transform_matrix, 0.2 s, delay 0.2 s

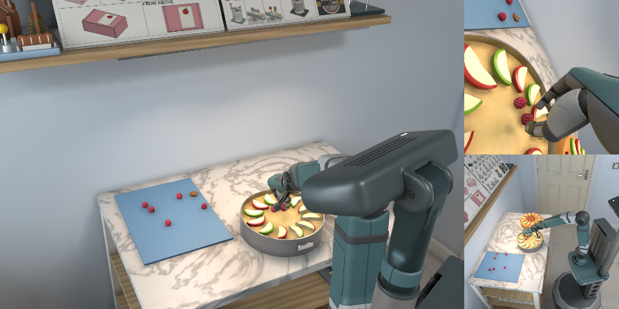R 472 -307 79, 2 -36 -93, 96 -25 12, 14, tips 15 26 124, 15 67 126, 7 43 73. Base. Camera -200 635 894, 59 -63 -50, -72 -69 1
matrix: 0.278 0.960 0.025 0.472 0.897 -0.250 -0.364 -0.307 -0.343 0.123 -0.931 0.079; gripper: 0.014; thumb: 0.015 0.026 0.124; index: 0.015 0.067 0.126; middle: 0.007 0.043 0.073
base: 0.000 0.000 0.000

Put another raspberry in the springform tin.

matrix: 0.206 0.977 0.056 0.531 0.946 -0.185 -0.265 -0.240 -0.248 0.108 -0.963 0.103; gripper: 0.016; thumb: 0.015 0.025 0.124; index: 0.015 0.069 0.126; middle: 0.007 0.043 0.074
